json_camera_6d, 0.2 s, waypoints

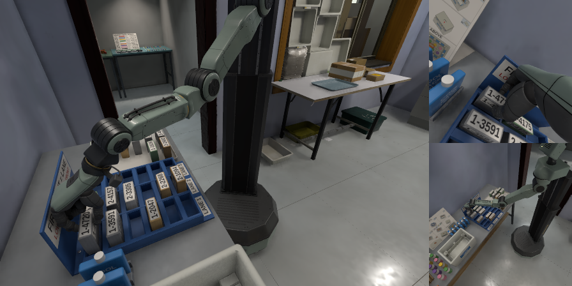R -346 216 555, 0 84 54, -90 23 -36, 15, tips 20 32 149, 20 80 150, 9 53 76, -13 51 68. Base. Camera 587, -1 -84 -54
{"arm": {"position": [-0.346, 0.216, 0.555], "rotation": [0.431, 0.485, -0.761, -0.903, 0.233, -0.362], "gripper": 0.015, "thumb": [0.020, 0.032, 0.149], "index": [0.020, 0.080, 0.150], "middle": [0.009, 0.053, 0.076], "ring": [-0.013, 0.051, 0.068]}, "base": [0.000, 0.000, 0.000]}

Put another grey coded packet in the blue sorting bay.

{"arm": {"position": [-0.346, 0.232, 0.565], "rotation": [0.431, 0.483, -0.763, -0.903, 0.231, -0.363], "gripper": 0.000, "thumb": [0.021, 0.048, 0.145], "index": [0.022, 0.065, 0.146], "middle": [0.009, 0.053, 0.076], "ring": [-0.013, 0.051, 0.068]}, "base": [0.000, 0.000, 0.000]}
